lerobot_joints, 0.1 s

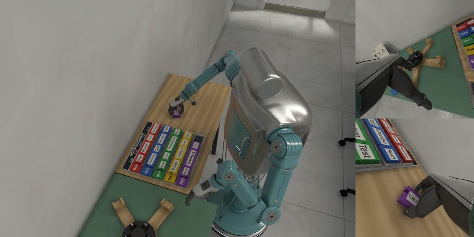R joints -41 58 11 111 26 -34 43, 309 -472 18, 0 0 -100, 98 -20 0, 34, tips 15 13 124, 15 81 125, 6 44 74. L joints 20 27 -10 140 22 -110 29, 402 237 227, 0 0 -100, -100 0 0, 96, tips 15 12 123, 21 -106 124, 4 -106 125. Torso joints 373. Base. Camera 655 804 1450, -18 -64 -75, -96 29 -2
{"right_j1.pos": -40.7, "right_j2.pos": 58.4, "right_j3.pos": 10.9, "right_j4.pos": 110.7, "right_j5.pos": 26.0, "right_j6.pos": -34.0, "right_j7.pos": 42.7, "right_grip.pos": 36, "right_thumb_x.pos": 14.8, "right_thumb_y.pos": 13.0, "right_thumb_z.pos": 124.3, "right_index_x.pos": 15.1, "right_index_y.pos": 80.6, "right_index_z.pos": 125.2, "right_middle_x.pos": 6.5, "right_middle_y.pos": 44.0, "right_middle_z.pos": 74.1, "left_j1.pos": 19.8, "left_j2.pos": 26.9, "left_j3.pos": -10.3, "left_j4.pos": 139.8, "left_j5.pos": 21.7, "left_j6.pos": -110.4, "left_j7.pos": 28.5, "left_grip.pos": 100, "left_thumb_x.pos": 15.2, "left_thumb_y.pos": 12.0, "left_thumb_z.pos": 123.1, "left_index_x.pos": 21.2, "left_index_y.pos": -105.7, "left_index_z.pos": 124.2, "left_middle_x.pos": 4.1, "left_middle_y.pos": -106.2, "left_middle_z.pos": 125.3, "t1.pos": 373.4, "forward.pos": 0.0, "left.pos": 0.0, "turn_left.pos": 0.0}

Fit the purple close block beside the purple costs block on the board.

{"right_j1.pos": -40.7, "right_j2.pos": 58.4, "right_j3.pos": 10.9, "right_j4.pos": 110.7, "right_j5.pos": 26.0, "right_j6.pos": -34.0, "right_j7.pos": 42.7, "right_grip.pos": 16, "right_thumb_x.pos": 15.4, "right_thumb_y.pos": 20.9, "right_thumb_z.pos": 124.0, "right_index_x.pos": 15.4, "right_index_y.pos": 72.1, "right_index_z.pos": 124.8, "right_middle_x.pos": 6.4, "right_middle_y.pos": 43.9, "right_middle_z.pos": 73.2, "left_j1.pos": 19.8, "left_j2.pos": 26.9, "left_j3.pos": -10.3, "left_j4.pos": 139.8, "left_j5.pos": 21.7, "left_j6.pos": -110.4, "left_j7.pos": 28.5, "left_grip.pos": 100, "left_thumb_x.pos": 15.2, "left_thumb_y.pos": 12.0, "left_thumb_z.pos": 123.1, "left_index_x.pos": 21.2, "left_index_y.pos": -105.7, "left_index_z.pos": 124.2, "left_middle_x.pos": 4.1, "left_middle_y.pos": -106.2, "left_middle_z.pos": 125.3, "t1.pos": 373.4, "forward.pos": 0.0, "left.pos": 0.0, "turn_left.pos": 0.0}
